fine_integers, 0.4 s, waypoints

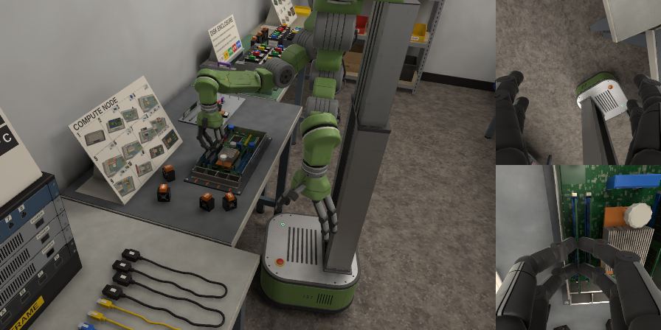R 456 141 65, -5 1 -100, -98 21 5, 0, tips 19 -8 146, 18 7 146, -18 7 146, -18 -8 146. L 115 607 179, 0 0 -100, 81 -58 0, 126, tips 18 74 147, 18 -74 147, -18 -74 147, -18 74 147. Base. Camera 197 1362 863, 8 -81 -58, -99 -13 4
45557,14078,6515,19496,-24232,-582,0,1856,-783,14596,1842,670,14607,-1842,696,14597,-1842,-758,14630,11499,60688,17934,27916,14348,15,12610,1843,7399,14658,1842,-7407,14654,-1842,-7407,14654,-1842,7405,14655,0,0,0

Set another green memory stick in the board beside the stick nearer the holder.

45643,13994,6126,19529,-24255,-588,0,1856,-77,14300,1842,-529,14058,-1842,-400,14132,-1842,563,13994,11479,60710,17922,27909,14345,18,12610,1843,7399,14658,1842,-7407,14654,-1842,-7408,14654,-1842,7405,14655,-3,4,1
